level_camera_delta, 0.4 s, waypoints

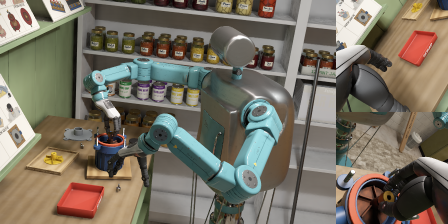R -163 732 1683, 0 100 -1, 72 0 -69, 17, tips 16 30 124, 24 62 125, 6 62 125. L -53 671 1213, 0 100 0, 89 0 -45, 96, tips 15 12 123, 21 -106 124, 4 -106 125. Base. Camera 1760, 3 35 94, 100 -9 0

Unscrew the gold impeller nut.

R501500499501395500485t502525490i498487495m499490496 L500500500500500500500 B500500500
